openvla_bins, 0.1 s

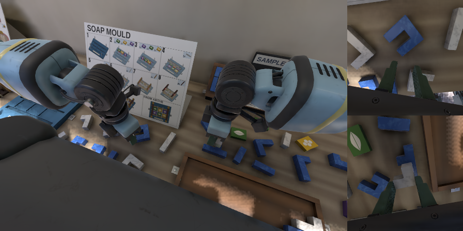R 123 64 444, 0 60 80, -37 74 -56, 38. L -141 69 446, 1 60 80, 76 51 -39, 30. Base. Head 21 53. Camera 1326, 0 -60 -80

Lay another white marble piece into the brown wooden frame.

128 128 128 128 128 128 66 128 128 128 128 128 128 71 120 115 128 128 128
